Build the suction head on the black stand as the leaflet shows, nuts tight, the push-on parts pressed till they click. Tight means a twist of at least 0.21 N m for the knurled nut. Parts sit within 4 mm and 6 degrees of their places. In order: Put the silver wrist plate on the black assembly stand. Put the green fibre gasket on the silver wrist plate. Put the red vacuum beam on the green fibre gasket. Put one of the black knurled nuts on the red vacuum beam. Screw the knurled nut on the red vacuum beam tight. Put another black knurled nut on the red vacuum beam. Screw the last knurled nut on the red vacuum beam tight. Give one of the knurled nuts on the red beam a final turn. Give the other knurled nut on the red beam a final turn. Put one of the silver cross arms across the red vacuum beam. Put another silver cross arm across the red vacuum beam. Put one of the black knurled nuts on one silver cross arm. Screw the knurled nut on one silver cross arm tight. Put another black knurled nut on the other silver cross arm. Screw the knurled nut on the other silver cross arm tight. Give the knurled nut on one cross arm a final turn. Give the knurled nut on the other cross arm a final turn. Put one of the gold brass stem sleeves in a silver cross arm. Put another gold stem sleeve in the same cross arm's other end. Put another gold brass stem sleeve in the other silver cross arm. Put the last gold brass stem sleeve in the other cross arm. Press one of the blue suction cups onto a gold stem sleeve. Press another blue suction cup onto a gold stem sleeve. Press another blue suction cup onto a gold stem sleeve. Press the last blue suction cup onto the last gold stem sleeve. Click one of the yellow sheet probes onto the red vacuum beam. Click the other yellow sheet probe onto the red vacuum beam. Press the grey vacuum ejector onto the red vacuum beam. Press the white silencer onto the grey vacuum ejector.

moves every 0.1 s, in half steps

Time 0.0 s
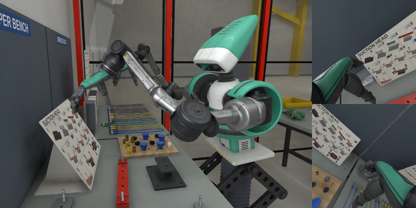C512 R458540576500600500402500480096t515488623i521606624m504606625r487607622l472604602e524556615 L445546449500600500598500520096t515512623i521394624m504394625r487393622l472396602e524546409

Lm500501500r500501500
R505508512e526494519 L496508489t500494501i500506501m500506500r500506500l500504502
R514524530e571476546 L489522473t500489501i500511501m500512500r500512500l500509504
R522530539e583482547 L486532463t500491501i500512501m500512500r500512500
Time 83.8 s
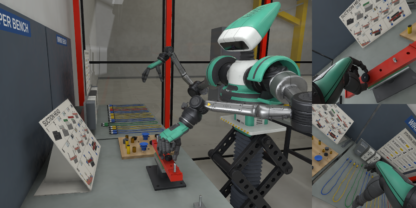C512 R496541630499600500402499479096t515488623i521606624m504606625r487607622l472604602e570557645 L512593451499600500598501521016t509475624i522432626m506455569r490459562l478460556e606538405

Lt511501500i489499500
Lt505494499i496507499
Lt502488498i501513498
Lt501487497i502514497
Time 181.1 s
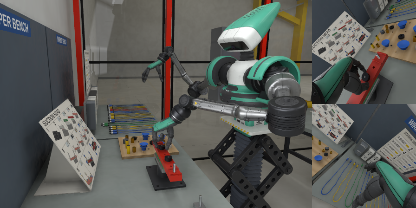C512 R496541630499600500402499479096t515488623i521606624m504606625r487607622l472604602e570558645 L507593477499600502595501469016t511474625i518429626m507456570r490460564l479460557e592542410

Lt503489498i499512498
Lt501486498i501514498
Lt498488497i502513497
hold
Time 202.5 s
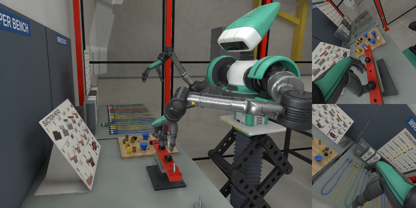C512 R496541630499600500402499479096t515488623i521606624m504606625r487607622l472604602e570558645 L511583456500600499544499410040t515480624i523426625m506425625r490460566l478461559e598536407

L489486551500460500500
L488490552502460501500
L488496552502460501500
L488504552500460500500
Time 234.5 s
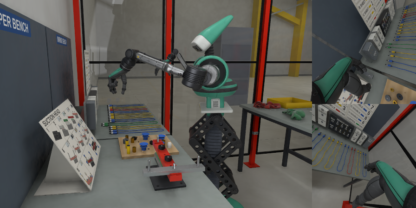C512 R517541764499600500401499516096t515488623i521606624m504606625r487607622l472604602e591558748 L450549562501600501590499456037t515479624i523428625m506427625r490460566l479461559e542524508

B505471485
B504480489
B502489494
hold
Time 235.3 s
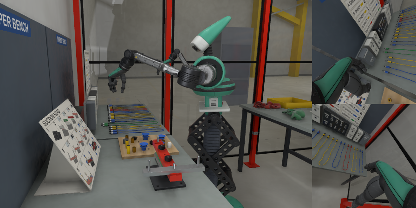C512 R520540772499600501402499518096t515488623i521606624m504606625r487607622l472604602e595558758 L448549572501600501588499453037t515479624i523428625m506427625r490460566l479461559e538524520

hold
hold
hold
hold
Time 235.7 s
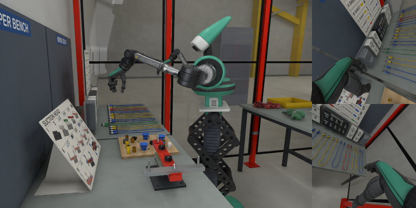C512 R520540772499600501402499518096t515488623i521606624m504606625r487607622l472604602e595558758 L448549572501600501588499453037t515479624i523428625m506427625r490460566l479461559e538524520

hold
hold
R499510502e496510499 L500508500e496516502
R500524500e493528499 L500526500e493542502
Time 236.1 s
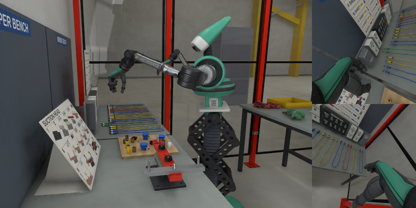C512 R520542772499600501402499518096t515488623i521606624m504606625r487607622l472604602e595558757 L448550572501600501588499453037t515479624i523428625m506427625r490460566l479461559e538525520

R498542499e488548498 L497546500e490564502
R497552500e487558497 L497554500e490570502
R497558500e488560495 L497558500e492568501
R500550500e488554498 L500550500498500499500e492564501
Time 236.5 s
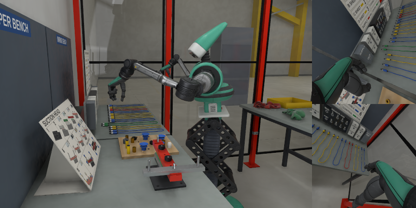C512 R520552772499600500402499518096t515488623i521606624m504606625r487607622l472604602e593570756 L447561573501600501588499453037t515479624i523428625m506427625r490460566l479461559e537539520

R503544500e487550500 L503542500e492560501
R503538500e486546501 L503536500e492558501
R503528500e485540506 L503528500e490558502
Re486522507 L502510501502500501500e490544502
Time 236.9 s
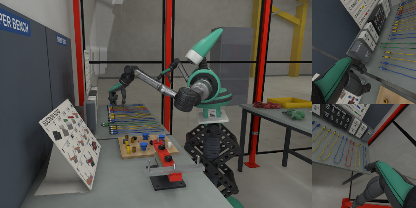C512 R520561772499600500402499518096t515488623i521606624m504606625r487607622l472604602e590581757 L448570573502600501588499453037t515479624i523428625m506427625r490460566l479461559e535551520

Le495522503
hold
hold
L501502498
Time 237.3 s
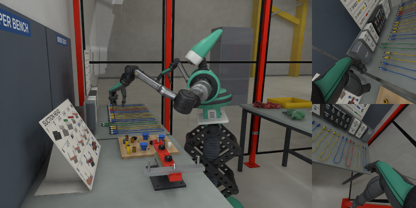C512 R521560772499600500402499518096t515488623i521606624m504606625r487607622l472604602e589581757 L448569573501600501588500453037t515479624i523428625m506427625r490460566l479461559e534554520

L498502499t500498500i501501500m500501500
L488512493i501500500m500501500
L476522485t501488498i500505499m500505499r500500499l500500499
L459538474t500498500i500503500m500503500r500500501l500500501
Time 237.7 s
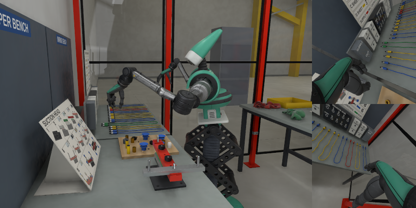C512 R520560772499600500402499518096t515488623i521606624m504606625r487607622l472604602e589581757 L445571571501600501588499453031t515475624i524429625m506429625r490460565l479461559e534555521

L443550466499500502500t500493499i499503500m500503500r500500499l501500500
L436560461t500504501i500499501m500499501r500500501l500500501
L435562460m500500501
L433564458
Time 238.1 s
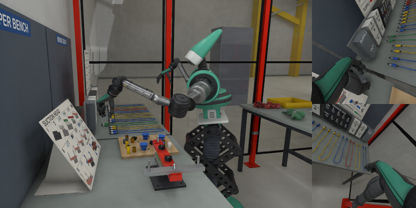C512 R520560772499600500402499518096t515488623i521606624m504606625r487607622l472604602e589581757 L431584562501600501588499453030t515475624i524430626m506430626r490460566l478461560e528560525

L434564461
L438564462497500503500
L443564466
L456558472
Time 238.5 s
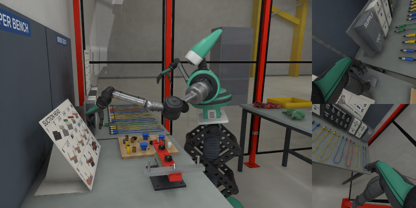C512 R520560772499600500402499518096t515488623i521606624m504606625r487607622l472604602e589581757 L418598555501600500588499453030t515476625i524430626m506431626r490460566l478461560e521565533

L471544482
L486526491
hold
hold
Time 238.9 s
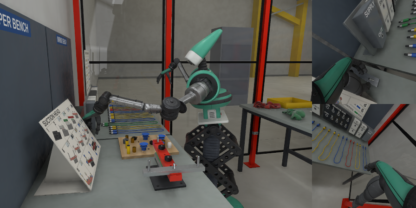C512 R520560772499600500402499518096t515488623i521606624m504606625r487607622l472604602e589581757 L416603553500600500588500453030t515476625i524430626m506431626r490460566l478461560e518566536

hold
hold
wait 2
L503512500
L507524501
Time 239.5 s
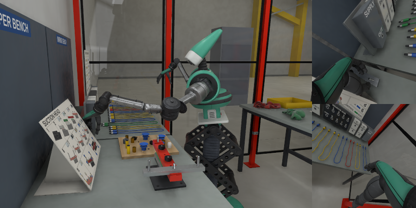C512 R520560772499600500402499518096t515488623i521606624m504606625r487607622l472604602e589581757 L416603553500600500588500453030t515476625i524430626m506431626r490460566l478461560e519567535

L506532499
L503532500
L500532500
L500528500
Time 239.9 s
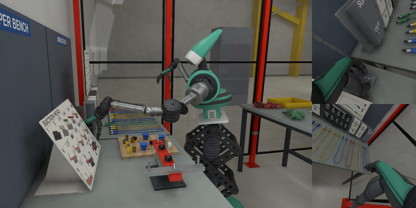C512 R520560772499600500402499518096t515488623i521606624m504606625r487607622l472604602e589581757 L417610553500600500588500453030t515476625i524430626m506431626r490460566l478461560e520569535

L500518500
hold
hold
hold
Lt500494500i500506500m500506500
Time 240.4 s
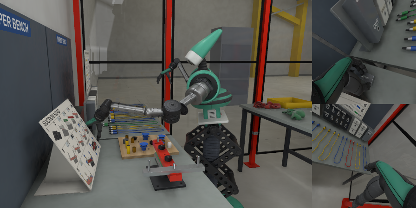C512 R520560772499600500402499518096t515488623i521606624m504606625r487607622l472604602e589581757 L417613553500600500588500453030t515476625i524430626m506431626r490460566l478461560e520570536

hold
Lt500495500i500506500m500506500
Lt500495500i500506500m500506500
Li500506500m500506500
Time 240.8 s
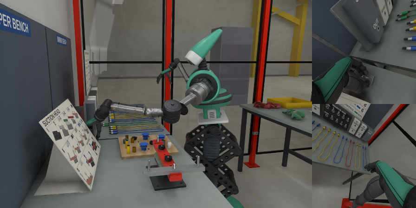C512 R520560772499600500402499518096t515488623i521606624m504606625r487607622l472604602e589581757 L417613553500600500588500453016t516469625i524438626m506438626r490460566l478461560e520570536

Lt499495500i500506500m500506500
Lt499495500i500507500m500506500
Lt500495500i500507500m500506500
Lt500495499i500506499m500505499
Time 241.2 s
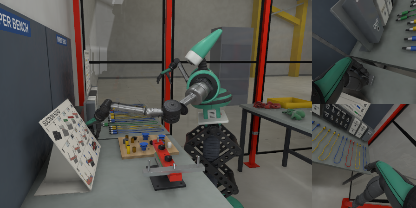C512 R520560772499600500402499518096t515488623i521606624m504606625r487607622l472604602e589581757 L417613553500600500588500453001t515463625i524446626m507447626r490460566l478461560e520570536

Lt500494500i500503499
Lt500496499i499504499m500502499r500500499l501500499
Lt501492497i498505498m499504498r500500498l501500498
Li498506498r500500497l501500497
Lt501492497r500500497
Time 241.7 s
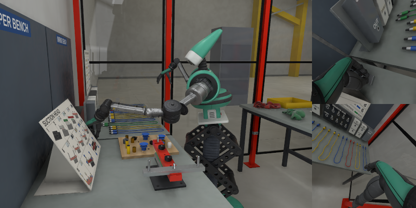C512 R520560772499600500402499518096t515488623i521606624m504606625r487607622l472604602e589581757 L417613553500600500588500453000t515461624i524448626m506450625r490460564l479461558e520570536

Lt501492498i499506498m500503499r500500497l501500497
Lr500500497
Lt501492497m500503499r500500497l500500498
Lr500500497l500500498
hold
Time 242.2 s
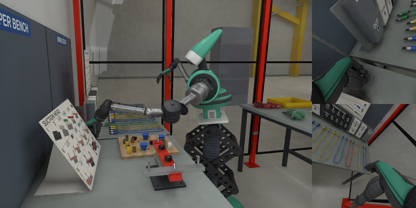C512 R520560772499600500402499518096t515488623i521606624m504606625r487607622l472604602e589581757 L417613553500600500588500453000t515459623i524450625m506452624r490460559l479461554e520570536

L503498503t501494498r500499498l500499498
L509498505
L521498507
L532498511r500499499l500499499
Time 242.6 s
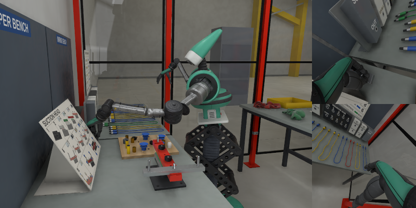C512 R520561772499600500402499518096t515488623i521606624m504606625r487607622l472604602e589581757 L418613554500600500588500453000t515458623i524451625m506452624r490459558l479460552e522570534

L540498515e536492465
L544498516t501494498i498504499r500499499l500499499
L544498516t501493498r499499499
L543498517t501492497i498505498m500503498
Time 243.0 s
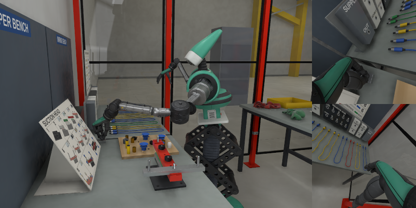C512 R520560772499600500402499518096t515488623i521606624m504606625r487607622l472604602e589581757 L428613558500600500588500453000t516457623i523451625m506451625r490458557l478459551e530568527

L541500516r500499499
L541500516t500494498r500499499
L540500517t501494498
L539500522t500496499i499503499m500503499
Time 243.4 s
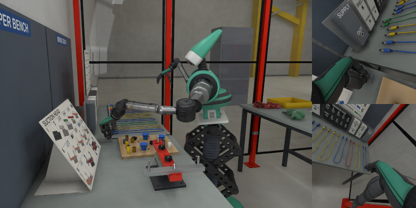C512 R520560772499600500402499518096t515488623i521606624m504606625r487607622l472604602e589581757 L437613561500600500588500453000t515456623i524451625m506451624r490457556l478459551e536564521

L532500527t500498499i499502499m500502499
L519500534t500499500r500500501l501500501
L507500529t500497499
Lt500496499i499504499m500503499
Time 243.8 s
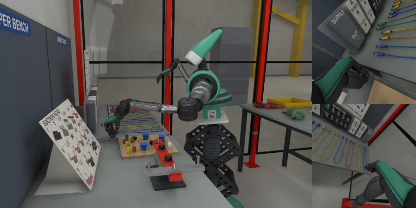C512 R520561772499600500402499518096t515488623i521606624m504606625r487607622l472604602e589581757 L440613567500600500588500453000t515457623i524450626m506451625r490457557l479458552e538563520

Lt501494498i499505498m500503498
Lt501494498m500504498r500500499l500500499
Lt501493498m500504498
Lt500496499i498504499m500503499
Lt500499500i498502499m500501500
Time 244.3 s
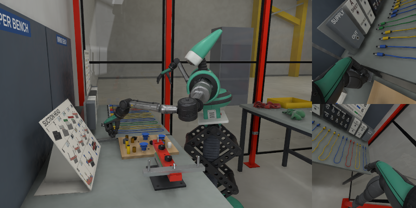C512 R520560772499600500402499518096t515488623i521606624m504606625r487607622l472604602e589581757 L440613567500600500588500453000t516456623i524449626m506451625r490457556l478458551e538563520

Lt500501500i499501499m500500499r500500501l500500501
Lt500507500i499497499m500493500r500501502
Lt499513500i502486501m500484501r500501505l500501504
Lt499514501i500489499m500484501r500502508l501502507
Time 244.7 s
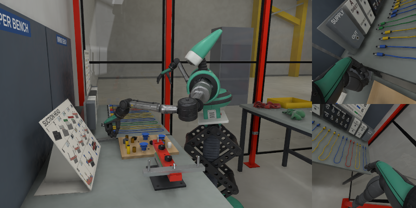C512 R520560772499600500402499518096t515488623i521606624m504606625r487607622l472604602e589581757 L441613567500600500588500453009t515466624i525442626m506441625r490459560l478459554e538563520

Li500486500m500486501
Li499490499m500491501r500501504
Lt500502500i499493499m501494501
Li499496499r500500501l500500501
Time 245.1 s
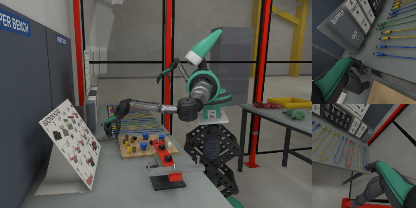C512 R520560772499600500402499518096t515488623i521606624m504606625r487607622l472604602e589581757 L440613567500600500588500453026t515472624i524431625m506431625r490460565l479461559e538563520

Li499498500
Li499500500m501500500
Li499501500m501501500
Li499502500m501502500
Li499503501m500503500
L502486501t500508500i498493500m500494499
L502464501t500511500i498489500m501489499
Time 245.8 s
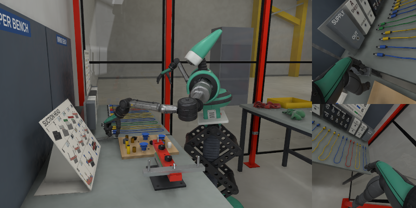C512 R520561772499600500402499518096t515488623i521606624m504606625r487607622l472604602e589581757 L440612567500600500588500453030t515474624i524430625m506430625r490460566l479461560e538563520

L496444499500506500500i498488499m501488499
L487436494500516500500i499493500
L475446490500526500500
L463468485500532500500
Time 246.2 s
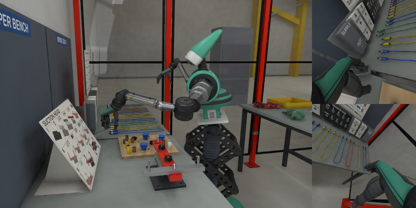C512 R520560772499600500402499518096t515488623i521606624m504606625r487607622l472604602e589581757 L437600565501600500581499442050t515483624i524420625m505417625r490460566l479461560e534563522

L457488483502538501500i498498500m502503500
L454500483500540503500i498499500m503504500
L454508483500540503500i498499501m503505500
L457516483499538502500m503506500
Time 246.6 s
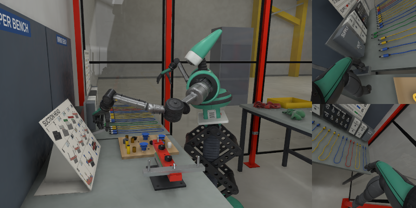C512 R520560772499600501402499518096t515488623i521606624m504606625r487607622l472604602e589581757 L427601562501600501561500421048t515484624i524423625m506418625r490460566l479461560e522567532

L463522485499538502500m502506500
L469530487499538504500m502506499
L478534492500534503500
L488534495499524502500m502505499
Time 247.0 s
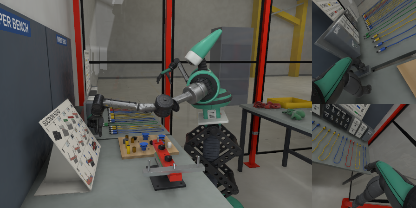C512 R520560772499600501402499518096t515488623i521606624m504606625r487607622l472604602e589581757 L421608560501600501539500408047t515484624i524422626m506422625r490460566l479461560e510565545

L494524498499514502500m502504500
L498512499
Li498498500
L501500498
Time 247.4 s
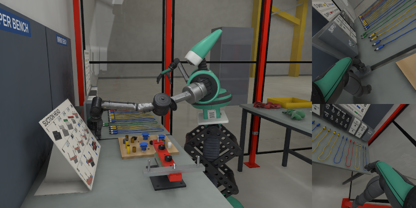C512 R520560772499600500402499518096t515488623i521606624m504606625r487607622l472604602e589581757 L421610560500600500536500407046t515484624i524422626m507423625r490460566l479461560e507564548

hold
Li498499499
hold
Lm501502499
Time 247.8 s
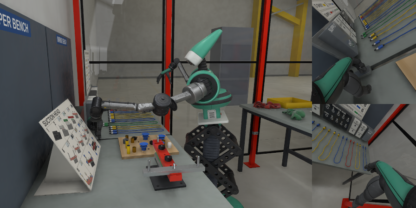C512 R520560772499600500402499518096t515488623i521606624m504606625r487607622l472604602e589581757 L421610560500600500536500407046t515484624i524423625m507424625r490460566l479461560e508564548

hold
hold
L509498492m501501500
L520498482i499499501
L525498479
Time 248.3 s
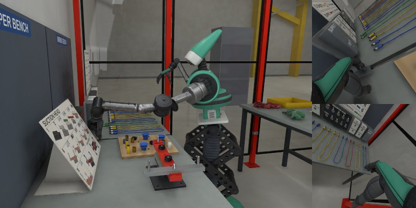C512 R520561772499600500402499518096t515488623i521606624m504606625r487607622l472604602e589581757 L422610558500600500536500407046t515484624i523422625m506423625r490460566l479461560e510565546

L526498480m502501500
L528498482
L528498484
L530498489m501501500
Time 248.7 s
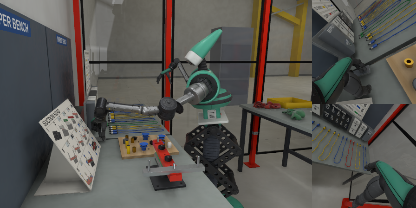C512 R520560772499600500402499518096t515488623i521606624m504606625r487607622l472604602e589581757 L428610554500600500536500407046t515484624i524422626m507423625r490460566l479461560e515567539

L531500494e532502467
L533500498
L532500503500500500500i499500499
L532500505
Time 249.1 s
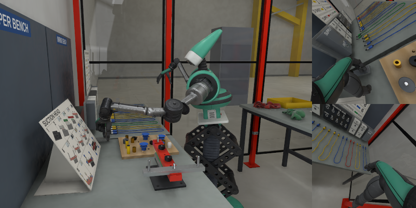C512 R520560772499600500402499518096t515488623i521606624m504606625r487607622l472604602e589581757 L434610553500600500536500407046t515484624i524422626m506422626r490460566l479461560e522568532

L530500504m501502499
L527502504
L525504505
L522506505
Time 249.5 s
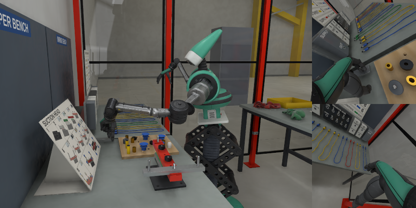C512 R520560772499600500402499518096t515488623i521606624m504606625r487607622l472604602e589581757 L440611555500600500536500407046t515484624i524423625m506423625r490460566l479461560e528568528

L517506504
hold
hold
L502498501
Li498499501m501501500
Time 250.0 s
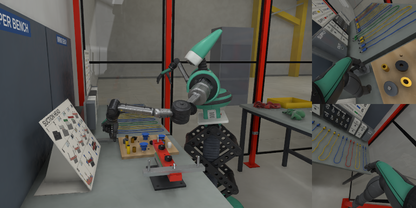C512 R520560772499600500402499518096t515488623i521606624m504606625r487607622l472604602e589581757 L442612555500600500536500407046t515484624i524423625m506423625r490460566l479461560e531568526

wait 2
Lt500501500i500499500m500501500
Lt500507501i498492501m499509496
Lt500517501i497483501m499524480
Lt500523499i494477498m500531462
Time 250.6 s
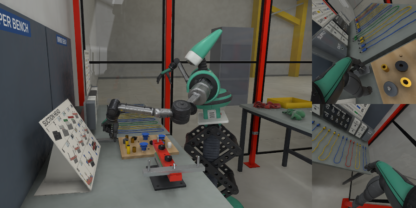C512 R520560772499600500402499518096t515488623i521606624m504606625r487607622l472604602e589581757 L443612555500600500536500407053t515492625i522413627m505435618r490460566l479461560e531568526

Lt500521498i494481497m501521458
L500500500i495490497m501509472
hold
Lm500501496
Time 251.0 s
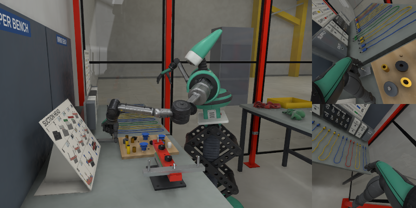C512 R520560772499600500402499518096t515488623i521606624m504606625r487607622l472604602e589581757 L442612555500600500536500407071t515512623i516395624m506457576r490460566l479461560e531568526

hold
hold
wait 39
L500482500
L498464499
